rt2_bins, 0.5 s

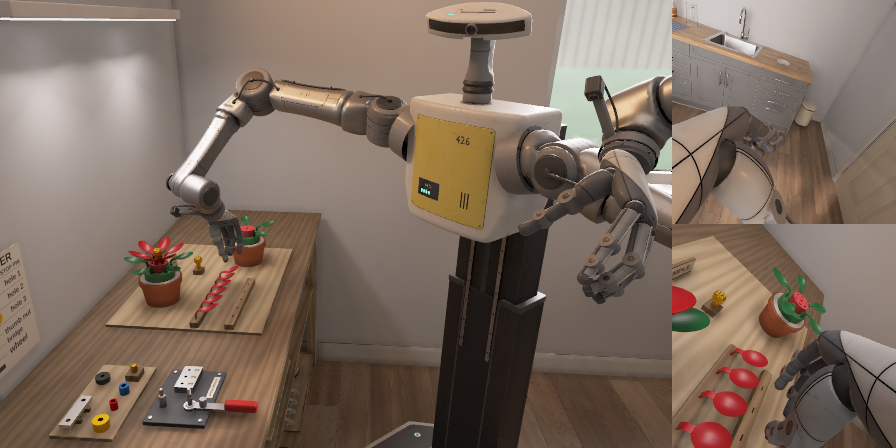R 418 -524 162, -8 19 -98, -72 -69 -7, 22, tips 14 25 134, 25 78 136, 6 48 125, -11 70 131. L 457 451 547, 68 -37 -63, -37 -92 13, 104, tips 9 10 133, 25 -112 135, 6 -113 135, -11 -113 131. Base. Camera 986 729 785, -56 -74 -37, -80 60 2

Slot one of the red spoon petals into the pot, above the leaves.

0 197 181 100 141 141 169 202 128 128 128 128 128 128 128 128 128 128 128 128 128 128 128 128 128 128 0 128 128 128 128 128 128 128 128 128 128 128 128 128 128 128
